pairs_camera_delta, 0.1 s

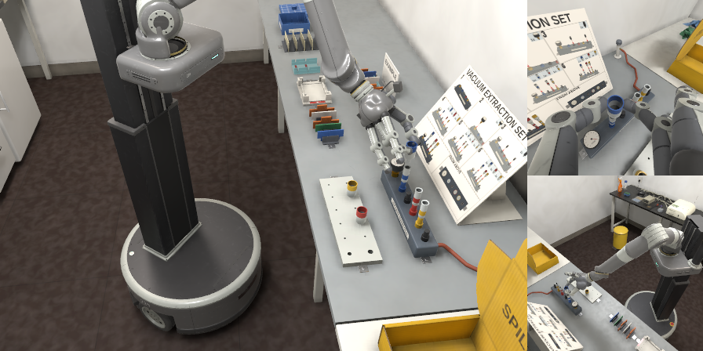R 392 -85 1270, 67 74 -2, -61 53 -59, 23, tips 0 -24 175, 30 107 171, 0 22 177, -30 96 176. Base. Camera 1006, -3 -75 -67

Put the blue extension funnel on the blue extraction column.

position x=+1 y=+2 z=+2 grip=-15 thumb thumb_x=+0 thumb_y=+23 thumb_z=-9 index index_x=+0 index_y=+0 index_z=+0 middle middle_x=+0 middle_y=-34 middle_z=-16 ring ring_x=+0 ring_y=+0 ring_z=+0 | base forward=+0 left=+0 turn_left=+0.0
